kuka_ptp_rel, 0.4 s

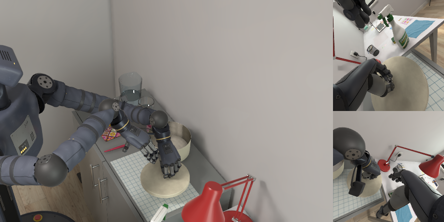R joints 110 7 -93 90 -107 85 -96, 546 74 1063, 0 0 -100, 100 0 0, 96, tips 15 -12 123, 21 106 124, 4 106 125, -13 107 122, -28 104 102. L joints 55 29 -38 84 64 -79 -16, 628 141 908, 0 -1 -100, -64 77 -1, 13, tips 14 -30 124, 21 -60 126, 4 -58 125, -12 -53 122, -28 -55 109. Torso joints 640. Camera 897 -962 2169, -19 75 -64, 96 27 3

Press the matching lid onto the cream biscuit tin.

R: PTP_REL {A1 -0.02, A2 -0.04, A3 -0.01, A4 -0.08, A5 0.00, A6 -0.01, A7 -0.04}
L: PTP_REL {A1 1.24, A2 6.86, A3 4.77, A4 2.09, A5 6.18, A6 -5.05, A7 -3.31}
L: GRIP(0.1)
L: SET_thumb({thumb_x -0.1, thumb_y -1.1, thumb_z 0.0})
